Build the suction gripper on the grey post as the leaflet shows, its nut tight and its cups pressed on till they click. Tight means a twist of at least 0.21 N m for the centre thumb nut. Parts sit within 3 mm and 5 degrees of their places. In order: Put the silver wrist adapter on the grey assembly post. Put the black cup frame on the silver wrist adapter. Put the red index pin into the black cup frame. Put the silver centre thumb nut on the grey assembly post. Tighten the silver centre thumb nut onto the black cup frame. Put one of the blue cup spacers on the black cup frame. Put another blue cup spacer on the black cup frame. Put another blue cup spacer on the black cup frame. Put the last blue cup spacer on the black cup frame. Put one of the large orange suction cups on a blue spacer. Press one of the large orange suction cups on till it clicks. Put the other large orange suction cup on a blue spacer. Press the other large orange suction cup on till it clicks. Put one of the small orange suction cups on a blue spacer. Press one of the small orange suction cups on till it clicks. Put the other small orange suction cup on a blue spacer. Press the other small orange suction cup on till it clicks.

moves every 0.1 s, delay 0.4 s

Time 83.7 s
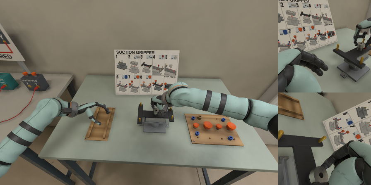C543 R521628351501600499451501587013t512521604i513557605m506537556e597575295 L460623336571565471462500407055t512494605i518427606m503427606e391606261

R500498499501541498500t501501500i500499500m500500501
R500498499501512498500t500501500m500500498
R501498499500484499500t500499500i500500499m500500498
R502499498500462500500t500499500i500501500
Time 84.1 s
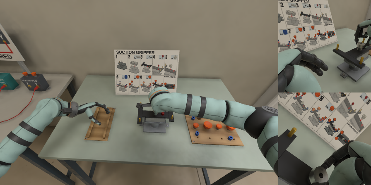C543 R521628351499600499542501591015t511520605i513558606m506537557e579578302 L460623336571565471462500407055t512494605i518427606m503427606e391606261

R502499498500449500500t500497500i500502500
R502499499500445500500t500497500i500503500e540493487
R501498499500445500500t500495500i500504500m500500502
R500498499500445501500t501497500m500500504
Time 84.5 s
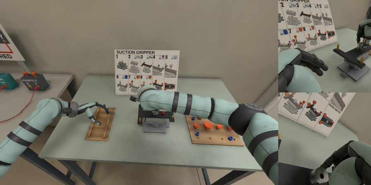C543 R521628351500600500546500589016t511519605i513559605m506537556e583579301 L460623336571565471462500407055t512494605i518427606m503427606e391606261

R501499499499445501500i500502500m500500505
R502499500499447501500m500500504
R502498501499448501500
R501497501499447501500m499500502
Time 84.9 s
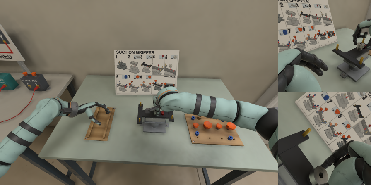C543 R521628351501600500476500597020t511517605i513561606m506537556e594577297 L460622336571565471462500407055t512494605i518427606m503427606e391606261

R499497500500445502500
R499498499499445502500
R499498498499445501500
R499497498499445500500
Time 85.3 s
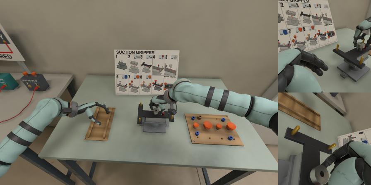C543 R521629351502600500413502550022t512515605i513563606m506536561e598573296 L460622336571565471462500407055t512494605i518427606m503427606e391606261

R499498498499456500500t500506500i500495500
R499498498499484500500t501509499i501492499
R500498498500514499500t500502500i500498500
R502498498500537499500t500503499i500497499
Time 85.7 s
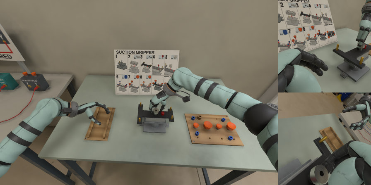C543 R521628351500600500408500460023t512515605i513564606m505536562e577575303 L460622336571565471462500407055t512494605i518427606m503427606e391606261

R503498498500550500500t501515496i501486496m500500498
R502498498501555501500t503526491i503475491m501500497e548498483
R501499498501555501500t504531487i505468486
R501498499500554501500t504528489i505471488m500500497
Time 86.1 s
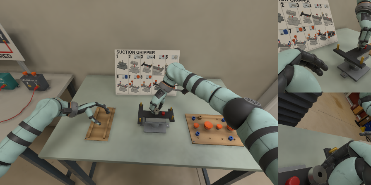C543 R521628351500600500416500445016t512519605i513558605m505536562e575575303 L460623336571564471462500407055t512494605i518427606m503427606e392606260

R500498499500552501500t503525491i505474490m500500497
R500499498500551501500t503521493i504478492e506503496
R500498498501551501500t502514496i503486496m500500497
R500498499501553501500t502509498i502490498
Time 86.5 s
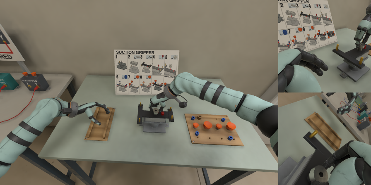C543 R521628351501600500405501531011t512523604i512557605m506536560e597572297 L460622336571565471462500407055t512494605i518427606m503427606e391606261

R500498499501555501500t502506499i500493499m500500497
R499498499501556500500t502504499i499495499
R499498499501556499500t502503499i500496499m500501499
R499498500501555499500t502502500i500497499m500501501
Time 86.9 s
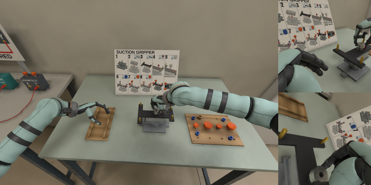C543 R521628351501600499453501588012t511522604i514557605m505537556e596574296 L460622336571565471462500407055t512494605i518427606m503427606e391606261

R500498500501551499500t502501500i500498499m500500503
R500498499501532498500t502504499i500496499
R500498499501512498500t502509498i501492498
Rt503514497i502487497m500500499
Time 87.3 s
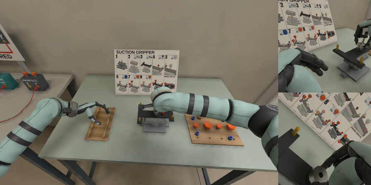C543 R521628351499600499534501594014t512521604i513558605m505537554e581578302 L460622336571565471462500407055t512494605i518427606m503427606e391606261

Rt503520494i503481494
Rt503520494i503481494m500500498
Rt503518495i502483495m500500498
R500498499500496500500t502509498i501491498m500500499
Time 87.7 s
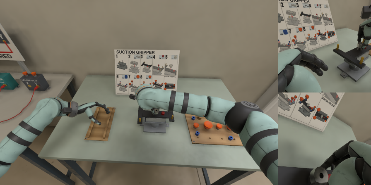C543 R521628351500600500567500574014t512521604i513558605m505537557e574578303 L460622336571565471462500407055t512494605i518427606m503427606e391606261

R501498499500489500500t501500500i499500500m500500501
R501498499500475501500t500499500i500501500
R501498499500459501500t499498500i500502500
R501499499500449500500t499498500i500502500e540497487
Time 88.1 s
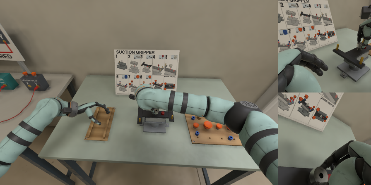C543 R521628351501600500567499575013t512521604i513557605m505537554e574578303 L460622336571565471462500407055t512494605i518427606m503427606e391606261

R502499498500445500500t499497500i500502500
R502498498500445500500t499497500i500503500
R501499499499445501500t500497500m500500501
R501499499499445501500i500502500m500500503
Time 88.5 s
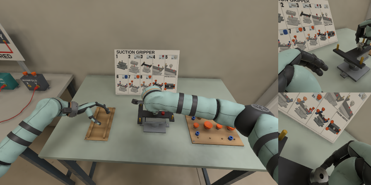C543 R521628351500600500535500594015t513520604i513559605m505537555e583579301 L460622336571564471462500407055t512494605i518427606m503427606e391606261

R501499499499447501500m500500505
R501498500499448501500i500501500m500500505
R501497501500447501500
R500497500499445502500i500501500m500500502
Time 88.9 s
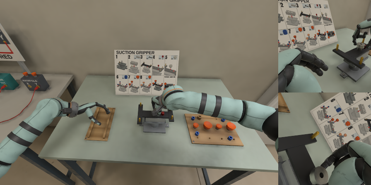C543 R521629351502600499446501584021t512516604i513562605m505537556e598574296 L460623336571565471462500407055t512494605i518427606m503427606e391606261

R500498499499444502500
R499498498499445501500
R499498498499445500500
R499498498499459500500t501505500i500495500
